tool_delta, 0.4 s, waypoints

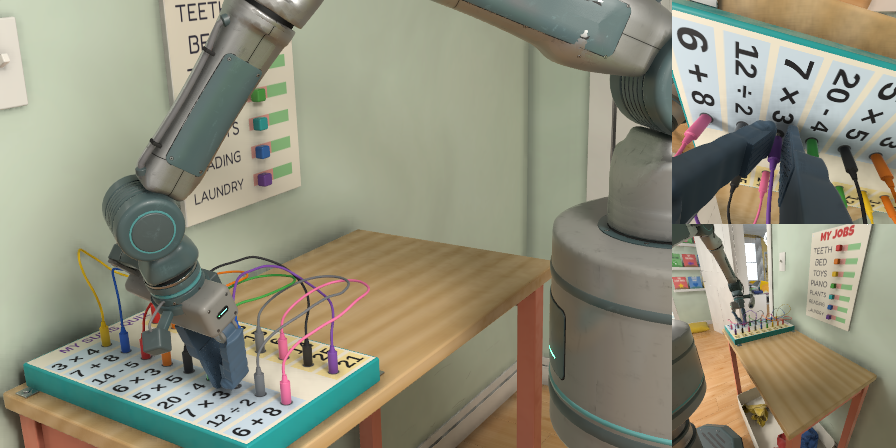R -164 480 987, 23 92 32, -78 -3 63, 10. Base. Camera 535, -2 29 96, 100 5 0

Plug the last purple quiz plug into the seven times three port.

R502501503500501500510 B500500500
